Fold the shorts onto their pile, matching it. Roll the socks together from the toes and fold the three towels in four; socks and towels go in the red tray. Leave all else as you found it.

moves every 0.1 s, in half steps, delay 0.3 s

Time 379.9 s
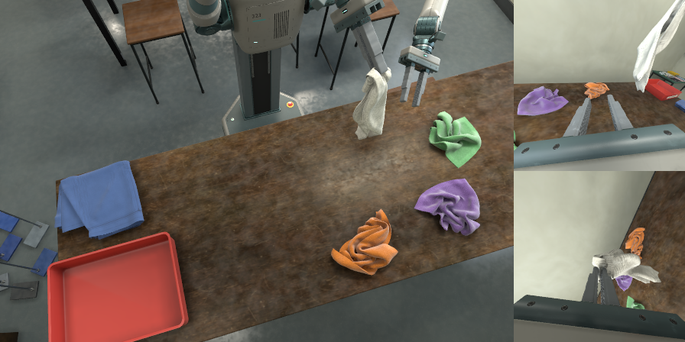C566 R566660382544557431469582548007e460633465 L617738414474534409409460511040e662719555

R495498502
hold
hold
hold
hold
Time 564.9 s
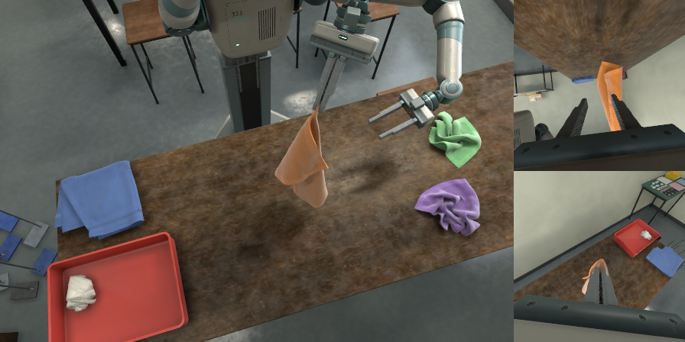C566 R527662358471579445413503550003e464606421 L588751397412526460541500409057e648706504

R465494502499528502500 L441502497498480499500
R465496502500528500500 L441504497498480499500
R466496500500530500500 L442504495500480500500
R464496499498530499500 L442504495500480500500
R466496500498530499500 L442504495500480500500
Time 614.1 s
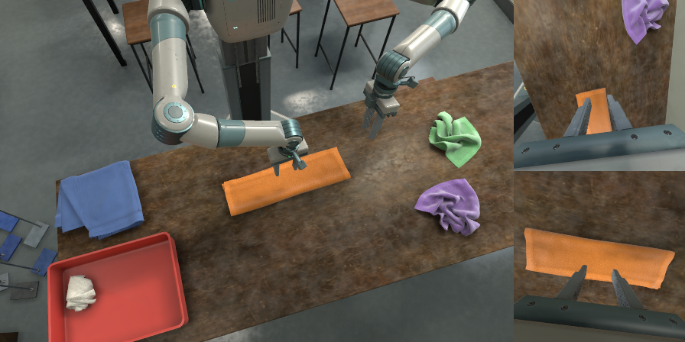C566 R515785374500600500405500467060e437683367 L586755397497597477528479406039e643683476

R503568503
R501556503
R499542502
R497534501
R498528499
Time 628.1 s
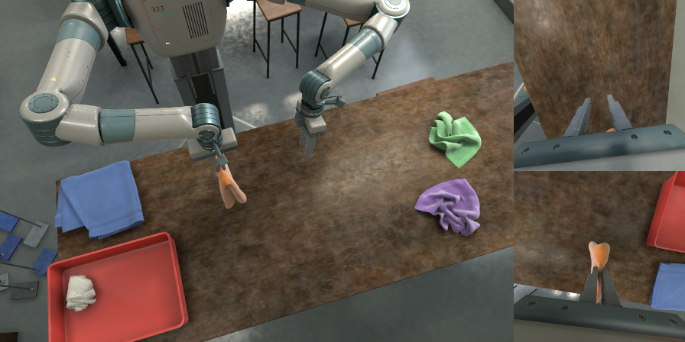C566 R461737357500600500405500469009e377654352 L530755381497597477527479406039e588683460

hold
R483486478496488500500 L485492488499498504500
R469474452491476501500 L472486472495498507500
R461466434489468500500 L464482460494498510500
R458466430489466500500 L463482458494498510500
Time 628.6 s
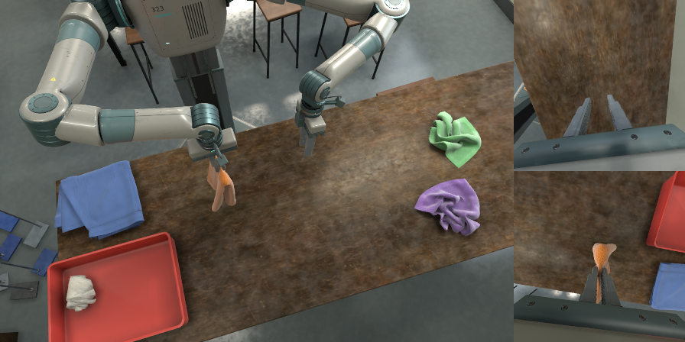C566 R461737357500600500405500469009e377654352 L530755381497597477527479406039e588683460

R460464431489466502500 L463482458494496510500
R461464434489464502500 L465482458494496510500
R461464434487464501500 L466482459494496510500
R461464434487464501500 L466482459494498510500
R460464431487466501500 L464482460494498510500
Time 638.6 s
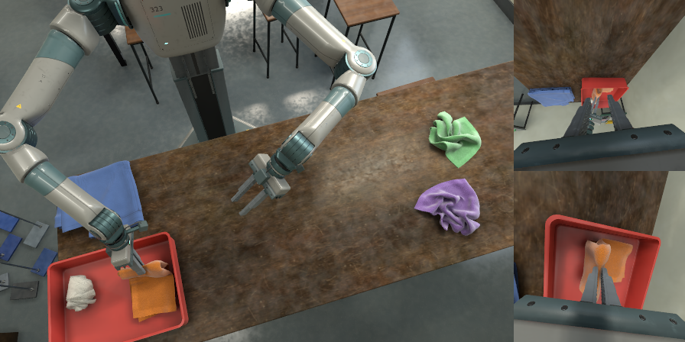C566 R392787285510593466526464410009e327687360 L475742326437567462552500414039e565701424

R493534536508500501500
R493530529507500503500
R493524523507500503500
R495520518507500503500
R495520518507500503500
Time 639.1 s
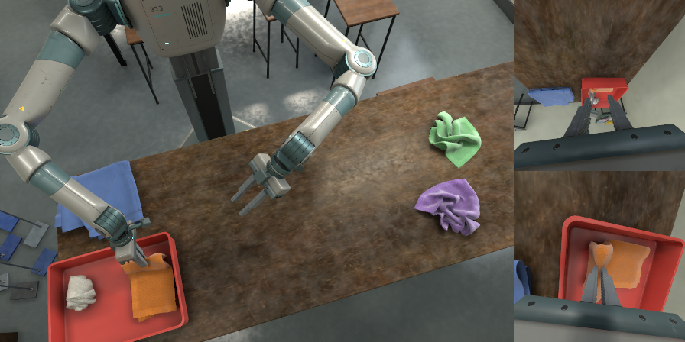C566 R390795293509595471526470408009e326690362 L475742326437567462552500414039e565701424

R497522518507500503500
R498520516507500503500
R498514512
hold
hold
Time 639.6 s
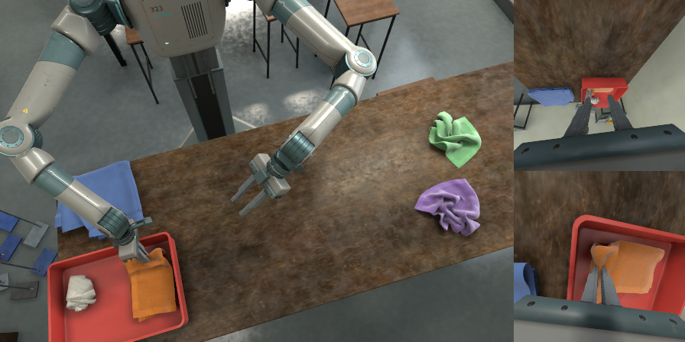C566 R388801297507597476527475407009e327693361 L475742326437567462552500414039e565701424

hold
R500498504502500501510
R500498504503500499511
R500496504504500500500
R500496506504500501500
R500490506506500502500
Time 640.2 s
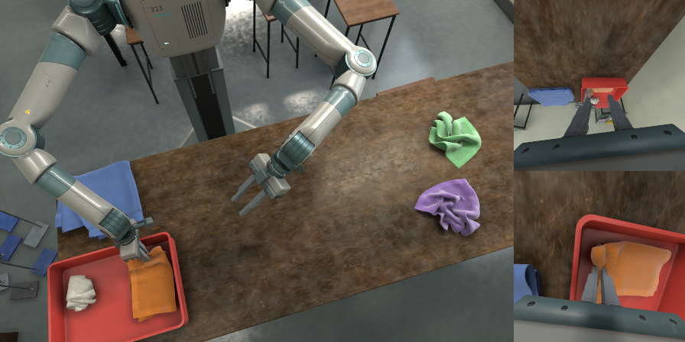C566 R388803298506597478527477406009e328694361 L475742326437567462552500414039e565701424

R498484510507500503504
R498480510510500502500
R498478510510500502500
R498476510509500504500
R498472510509500504500
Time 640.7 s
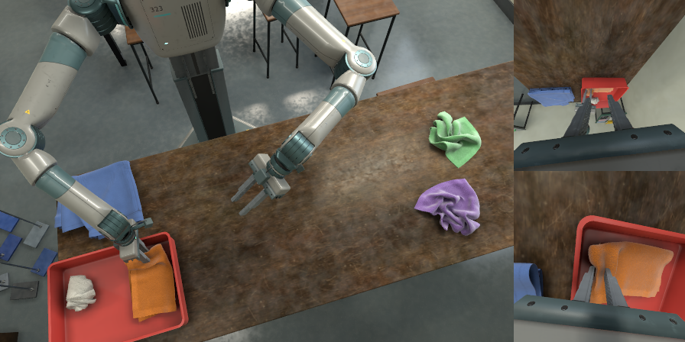C566 R388802299506598482527481406024e329693361 L475742326437567462552500414039e565701424

R498470510509500504500e514482491
R498468506507500503506
R495462496504500501500
R492452482498500499505
R489446472496500499500
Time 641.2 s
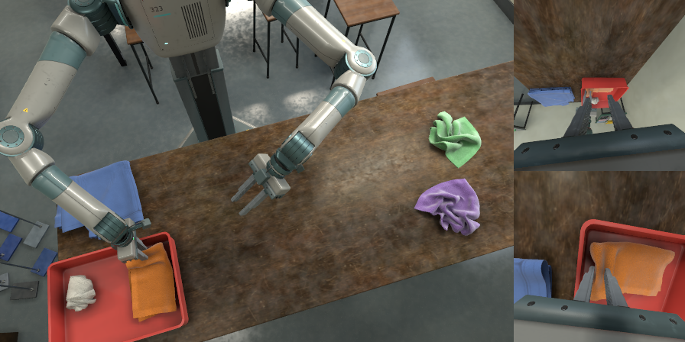C566 R387797300503599489527489404024e330690360 L475742326437567462552500414039e565701424

R488444470494500498505
R491444469494500498500
R491446469494500500510
R490444466492500499500
R485444462490500498510
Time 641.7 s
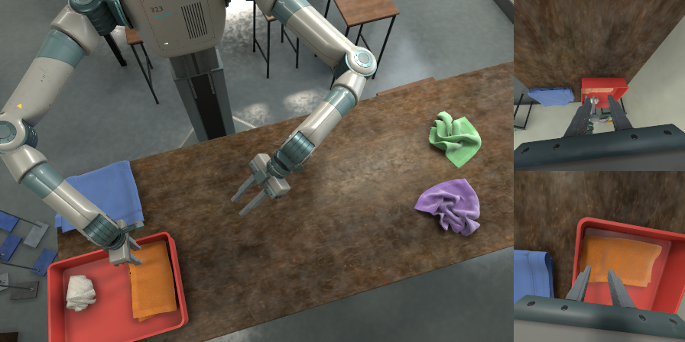C566 R386787296504599489527488405040e328685360 L475742326437567462552500414039e565701424

R483442461491500496500
R482442459491500496510
R483442461488500498500
R484446464488500498500
R490460475
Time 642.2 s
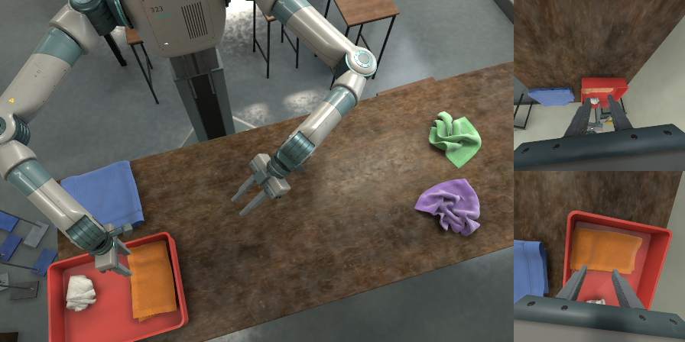C566 R383775287505598483527482405060e326680360 L475742326437567462552500414039e565701424

hold
hold
hold
hold
R532488512497486503500 L523494507502502494500
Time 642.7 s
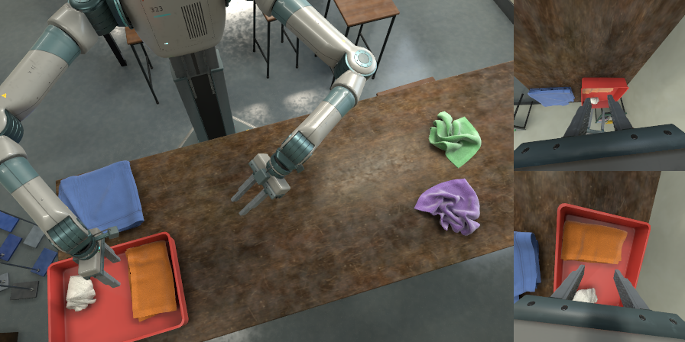C566 R380765280507597477527476407070e324676361 L475742326437567462552500414039e565701424

R565476521493472508497e531484486 L545490511503506486503e501490496
R591468526492462510500e541476482 L563486514505508482500e512470502
R596466529492462510500 L567488515505508482500
R595468530492462510500 L570486514505508482500
R594468530492460510497 L565488514505508481500
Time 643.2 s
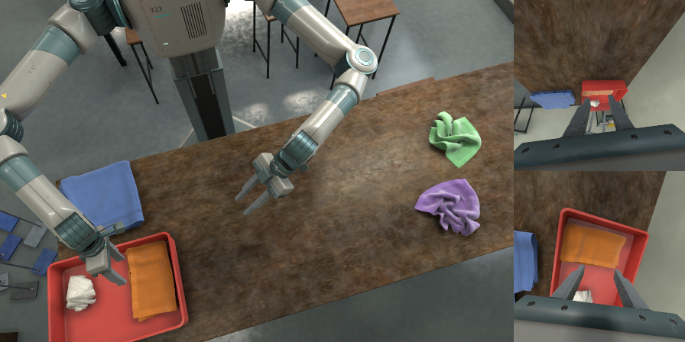C566 R386763282507597475537474411070e325675360 L480742327439571464550498413042e565700424

R592468529492460510500 L563486514505508481500
R592468529492460510500 L561488513505508481500
R592466529490462509500 L564486512505508481500
R594468530490462509497 L564488512505508481503
R594468528492462510500 L566486513505506481500
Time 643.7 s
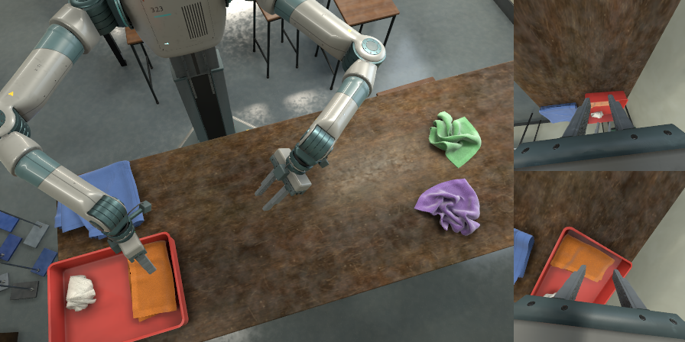C566 R408756288508595471564473428064e334670357 L495739330448580470544495410042e569692426

R592468527492460510500e569480484 L565488514505506481500
R592468527492460510500e570476486 L564486512505508481500
R592468529492460510497 L564486512505508481500
R593468532492460510500 L564486512505508481500
R592468529492462510500 L563486514505508481500
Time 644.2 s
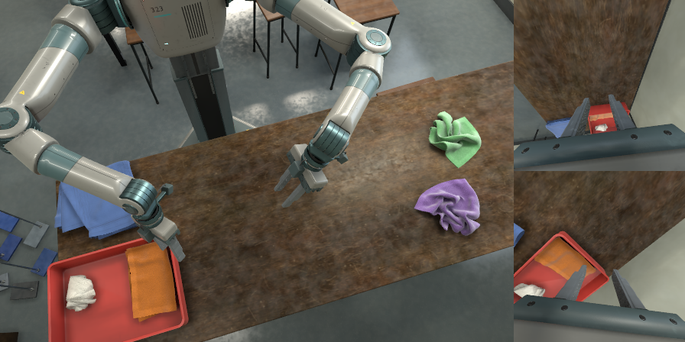C566 R429749294510594467585475453061e346666353 L510737332459588476538493408045e571686426

R592468529490462509500 L563486514505508481500
R592468529490462509497 L564484512505508481503
R592468529490460509500 L564484512505508481500
R592468529492460510500 L564484512505508481500
R592468529492460510500 L563486514505508481500
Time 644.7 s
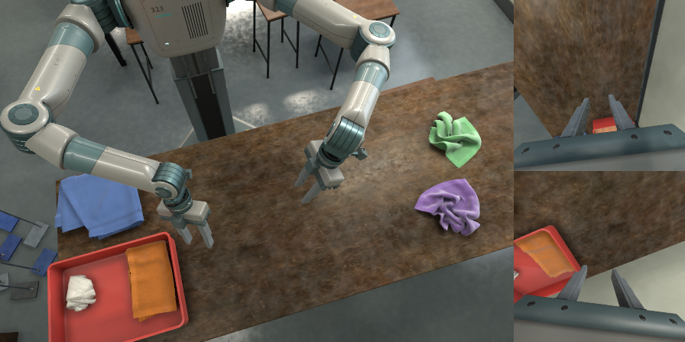C566 R450743300513592464596480483055e361661351 L525734334471594483530492405045e572680427

R592468529492462510497 L564486512503508480500
R592468529490462509500 L562484511503508480500
R592468529490462509500 L564484512505508481500
R592468529490460509500 L562482511505506481500
R589468530492460510500 L561484513505506481500
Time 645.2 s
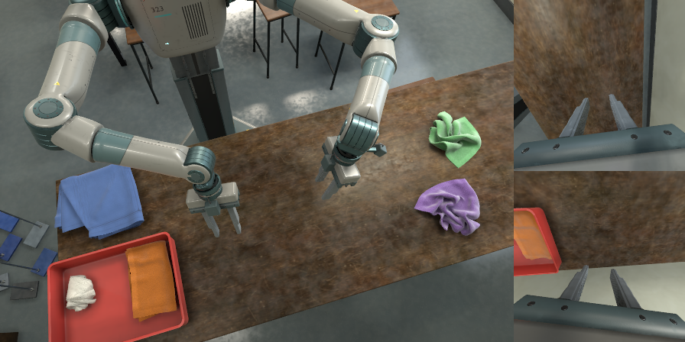C566 R472736306517591463598488514052e377657352 L540731337484598488523492403048e572675427

R589468530492460510500e581490518 L562484511506508479500
R584470528491464507497e574488520 L560484512505508481500
R559478520494476504500e554496515 L539488509503506486500
R526488510497488501500 L517492506
hold
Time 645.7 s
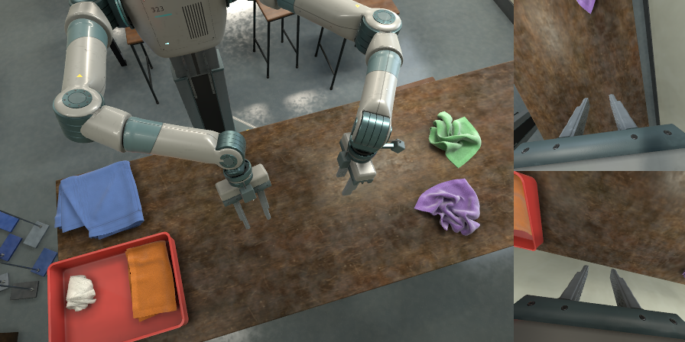C566 R493729312521590463589498545052e394654354 L555728339498600492516493402048e573671428

hold
hold
hold
hold
hold
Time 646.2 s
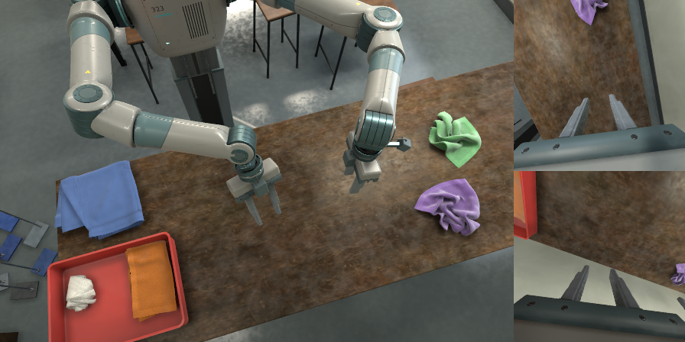C566 R499727314523590463586499552049e400653356 L559727339502600493514493401048e573669428

hold
hold
R491498501 L494496500
L492496499
hold
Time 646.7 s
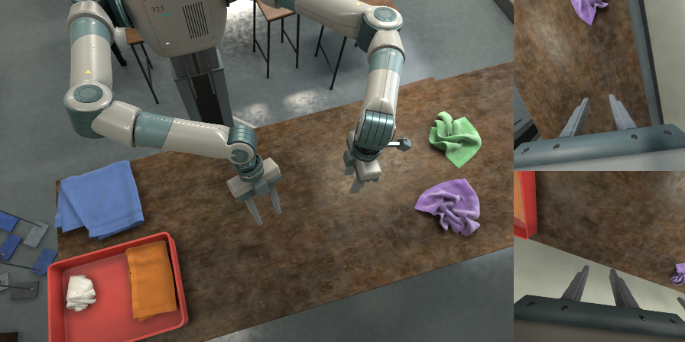C566 R499727314523590463586499552049e400653356 L559727340502600493514493401048e573669428

hold
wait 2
B500502500
B500508500
R497498501 B499515500
B499521500
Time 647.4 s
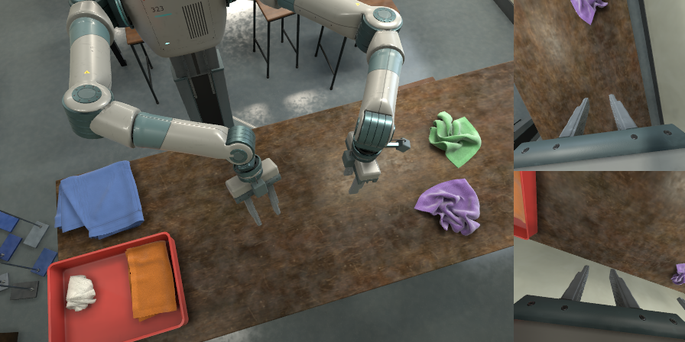C566 R498727314523590463586499552049e400653356 L558727339502600493514493401048e573669428

B499528500
B499534500
B498540500
B498544500
B498549500
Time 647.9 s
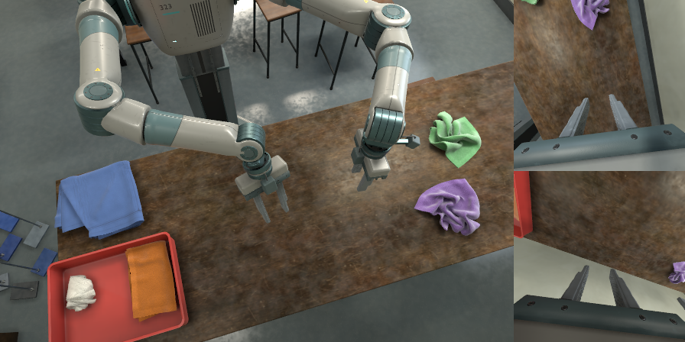C566 R506727316523590463586499552049e408653359 L566727342502600493514493401048e581669430

B498553500
B498557500
B497559501
B497562501
B497564500
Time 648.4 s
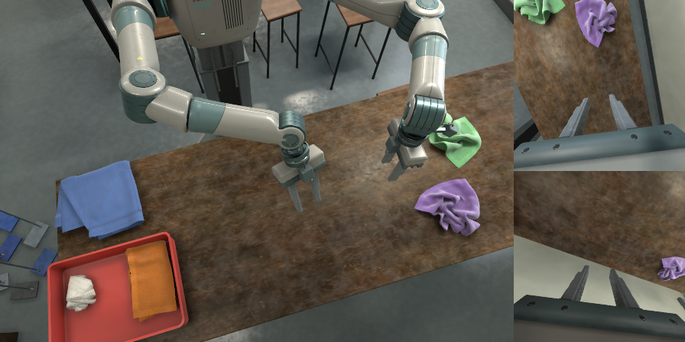C566 R530727324523590463586499552049e432653367 L590727350502600493514493401048e605669438

B498565500
B498565500
B497564500
B497563500
B497561501
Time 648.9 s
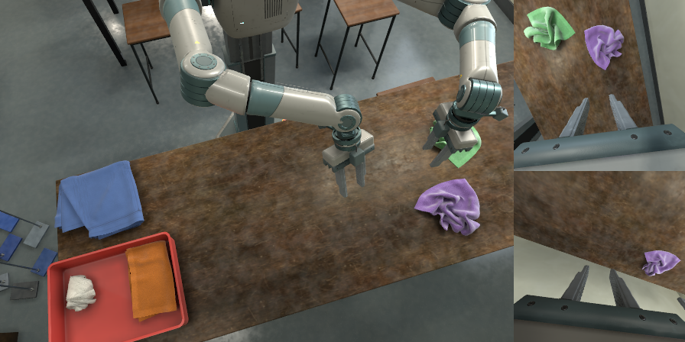C566 R563727335523590463586499552049e464653378 L623727361502600493514493401048e637669449

B498559501
B498556500
B498553500
B498548500
B498543500
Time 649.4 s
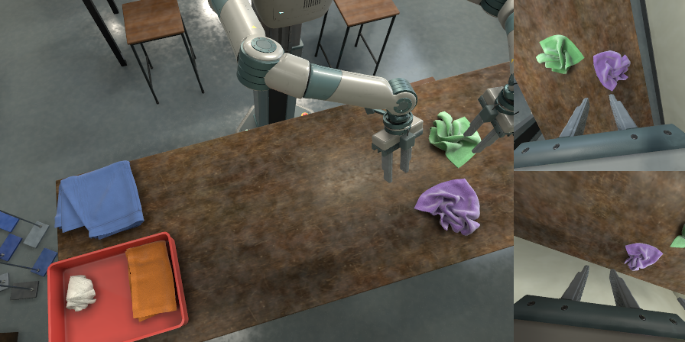C566 R595727346523590463586499552049e496653388 L655727372502600493514493401048e669669460

B498538500
B499532500
L495496502 B499526500
B499520500
B499514500
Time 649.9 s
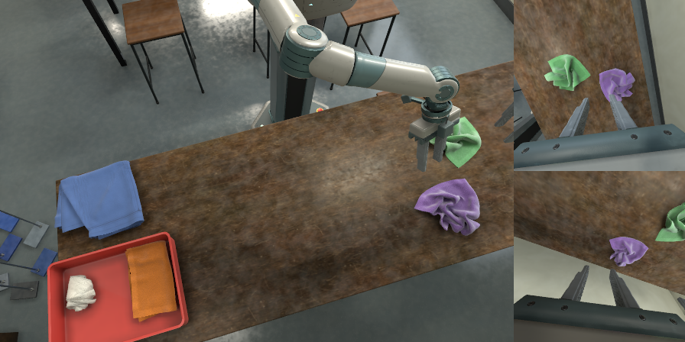C566 R619728354523590463586500552049e520653396 L679727380502600493514493401048e693669468

B500507500
hold
hold
hold
hold
